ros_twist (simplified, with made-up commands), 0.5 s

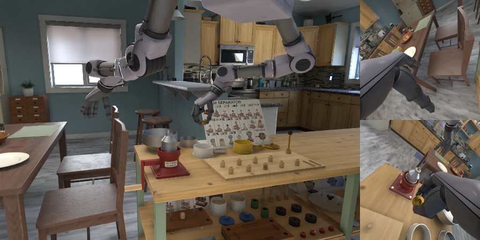R 308 -340 1016, 0 0 -100, 71 71 0, 23, tips 15 28 124, 22 65 125, 5 66 125, -12 43 56, -28 40 51. L 641 -27 1046, 0 0 -100, -100 0 0, 96, tips 15 12 123, 26 -105 124, 5 -106 125, -16 -106 122, -40 -102 103. Base. Camera -242 660 1241, 55 -81 -19, -83 -56 0

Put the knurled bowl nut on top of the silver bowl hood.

right_twist: {linear: {x: 0.000, y: 0.000, z: 0.000}, angular: {x: 0.00, y: 0.00, z: 0.00}}
right_gripper: {position: 0.008}
right_thumb: {thumb_x: 0.000, thumb_y: 0.000, thumb_z: 0.000}
right_index: {index_x: 0.000, index_y: 0.000, index_z: 0.000}
right_middle: {middle_x: 0.000, middle_y: 0.000, middle_z: 0.000}
right_ring: {ring_x: 0.000, ring_y: 0.000, ring_z: 0.000}
right_little: {little_x: 0.000, little_y: 0.000, little_z: 0.000}
left_twist: {linear: {x: 0.000, y: 0.000, z: 0.000}, angular: {x: 0.00, y: 0.00, z: 0.00}}
left_gripper: {position: 0.096}
left_thumb: {thumb_x: 0.000, thumb_y: 0.000, thumb_z: 0.000}
left_index: {index_x: 0.000, index_y: 0.000, index_z: 0.000}
left_middle: {middle_x: 0.000, middle_y: 0.000, middle_z: 0.000}
left_ring: {ring_x: 0.000, ring_y: 0.000, ring_z: 0.000}
left_little: {little_x: 0.000, little_y: 0.000, little_z: 0.000}
cmd_vel: {linear: {x: -0.023, y: 0.023}, angular: {z: 0.535}}
